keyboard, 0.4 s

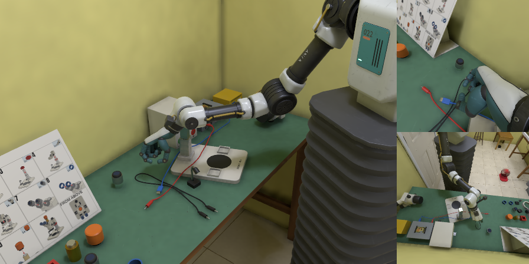R -179 766 1081, -5 93 -37, -96 6 27, 8, tips 17 31 106, 18 63 108, 6 43 74, -10 40 66, -21 40 59. Base. Camera 1570, -2 51 86, 100 4 0

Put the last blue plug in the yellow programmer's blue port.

> d9 f29 s11 k1 q4 x1
